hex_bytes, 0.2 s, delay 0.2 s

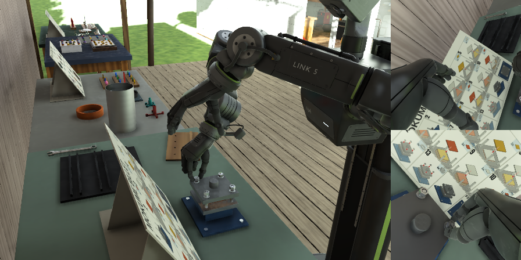R 3 517 810, 0 100 0, -84 0 -55, 6, tips 13 26 105, 13 52 106, 6 38 64, -8 34 56, -18 34 50. L 5 307 663, 0 100 0, 98 0 -20, 81, tips 13 10 103, 18 -89 104, 3 -90 105, -11 -90 102, -24 -88 86. Base. Camera 619, 0 42 91, 100 0 0

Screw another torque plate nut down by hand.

800800800800800800F1079E8338008617D5800800800800800800800800800800800800800800800800000800800800800800800800800800800800800800800800800800800
